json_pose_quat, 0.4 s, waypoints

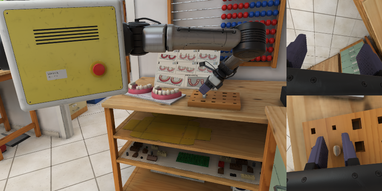R 191 -634 851, 45 49 -74, 73 -68 0, 29. L 448 15 1140, 0 0 -100, 0 -100 0, 94. Base. Camera -672 18 1196, 89 -32 -32, -36 -93 -6
{"right": {"position": [0.191, -0.634, 0.851], "rotation": [0.144, -0.857, -0.372, -0.327], "gripper": 0.029}, "left": {"position": [0.448, 0.015, 1.140], "rotation": [0.000, 1.000, 0.000, 0.000], "gripper": 0.094}, "base": [0.000, 0.000, 0.000]}

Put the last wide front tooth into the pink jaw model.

{"right": {"position": [0.191, -0.635, 0.834], "rotation": [0.144, -0.857, -0.371, -0.327]}, "left": {"position": [0.449, 0.015, 1.140]}}
